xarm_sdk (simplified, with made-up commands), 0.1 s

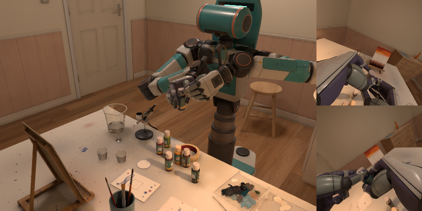R 582 118 1007, 66 68 -31, 73 -69 4, 22, tips 15 29 122, 20 66 123, 4 66 123, -13 64 120, -28 63 107. L 581 122 1043, 32 -81 -48, -92 -38 2, 1, tips 16 -33 122, 15 -64 123, 7 -33 70, -8 -29 64, -17 -31 56. Camera 1258 627 1398, -66 -61 -44, -68 74 0
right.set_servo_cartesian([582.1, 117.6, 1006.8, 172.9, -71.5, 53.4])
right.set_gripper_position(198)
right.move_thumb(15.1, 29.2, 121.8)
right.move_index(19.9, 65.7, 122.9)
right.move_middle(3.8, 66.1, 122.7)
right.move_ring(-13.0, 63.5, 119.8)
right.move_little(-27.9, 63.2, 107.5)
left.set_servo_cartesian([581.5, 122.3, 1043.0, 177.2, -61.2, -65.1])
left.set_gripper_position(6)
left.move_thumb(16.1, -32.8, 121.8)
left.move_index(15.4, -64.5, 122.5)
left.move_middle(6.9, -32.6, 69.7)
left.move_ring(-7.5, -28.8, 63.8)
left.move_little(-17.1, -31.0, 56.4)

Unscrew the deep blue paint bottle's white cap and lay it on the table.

right.set_servo_cartesian([582.0, 117.2, 1007.1, 172.9, -71.5, 51.7])
right.set_gripper_position(60)
right.move_thumb(15.1, 60.6, 107.7)
right.move_index(19.9, 47.7, 117.9)
right.move_middle(4.0, 57.3, 119.5)
right.move_ring(-12.2, 57.1, 118.1)
right.move_little(-27.9, 63.7, 107.5)
left.set_servo_cartesian([583.2, 123.3, 1042.1, 177.3, -61.1, -63.2])
left.set_gripper_position(0)
left.move_thumb(18.7, -61.9, 107.8)
left.move_index(20.0, -36.0, 113.0)
left.move_middle(6.9, -32.6, 69.6)
left.move_ring(-7.9, -29.0, 62.7)
left.move_little(-15.7, -31.2, 56.6)
